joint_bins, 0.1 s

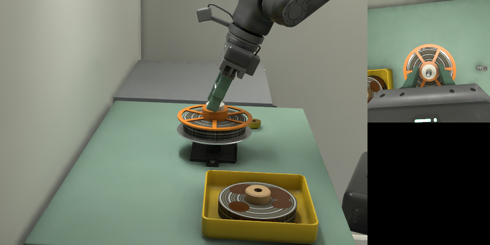R joints -43 13 110 -13 36 -149, 424 210 114, 35 14 -93, 36 -93 -1, 47. Torso joints 317. Camera 45 1160 441, 40 -85 -34, -90 -43 2

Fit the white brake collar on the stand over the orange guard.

128 124 125 130 135 126 109 128
